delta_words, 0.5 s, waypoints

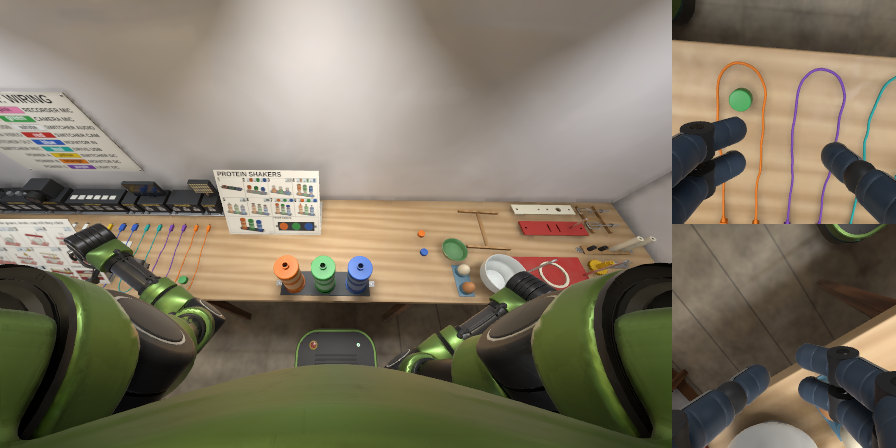R 519 758 95, 0 100 0, -88 0 48, 16, tips 0 -17 145, 12 16 147, -12 16 147. L -691 741 251, 0 100 0, -100 0 3, 46, tips 0 32 145, 12 -31 147, -12 -31 147. Base. Camera 924, 0 86 51, 100 0 0

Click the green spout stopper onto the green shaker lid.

R right 0t500499501i500500500m500500500 L right 54 down 97 away 11 cw 8 close 1t500500500i500500500m500500500 B500500500
